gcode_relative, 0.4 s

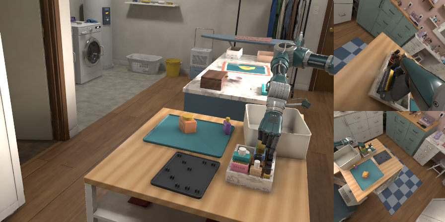R 382 -390 74, 0 -1 -100, 97 24 0, 47, tips 13 4 124, 16 87 125, 7 45 63, -10 43 56, -22 42 51. Base. Camera 1447 -127 618, -77 -53 -37, -58 81 4

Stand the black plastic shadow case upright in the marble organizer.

G91 G1 X-0.6 Y-0.7 Z-0.4 A0.0 B0.0 C0.0 S49.0
M100 (thumb) -1.5 -30.6 2.9
M100 (index) -1.3 29.3 3.8
